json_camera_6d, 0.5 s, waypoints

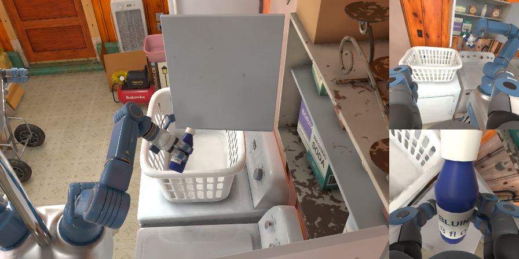R -48 74 1247, 71 52 47, 49 11 -86, 43, tips 0 -32 115, 15 34 117, -15 34 117. L -663 -170 1372, 98 18 -5, -14 53 -84, 115, tips 0 72 116, 15 -71 117, -15 -71 117. Camera 1332, -7 -74 -67
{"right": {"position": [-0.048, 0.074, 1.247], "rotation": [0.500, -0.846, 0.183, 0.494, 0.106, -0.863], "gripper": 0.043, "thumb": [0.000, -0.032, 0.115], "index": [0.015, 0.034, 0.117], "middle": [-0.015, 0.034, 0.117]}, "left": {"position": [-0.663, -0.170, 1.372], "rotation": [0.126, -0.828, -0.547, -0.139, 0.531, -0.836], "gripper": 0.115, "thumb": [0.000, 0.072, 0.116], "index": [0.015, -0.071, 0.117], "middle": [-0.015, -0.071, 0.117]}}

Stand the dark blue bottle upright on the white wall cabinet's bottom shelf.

{"right": {"position": [0.118, 0.112, 1.140], "rotation": [0.423, -0.877, -0.226, 0.230, 0.345, -0.910], "gripper": 0.029, "thumb": [0.000, -0.015, 0.108], "index": [0.015, 0.019, 0.112], "middle": [-0.015, 0.018, 0.111]}, "left": {"position": [-0.663, -0.170, 1.372], "rotation": [0.125, -0.828, -0.547, -0.138, 0.532, -0.836], "gripper": 0.115, "thumb": [0.000, 0.072, 0.116], "index": [0.015, -0.071, 0.117], "middle": [-0.015, -0.071, 0.117]}}
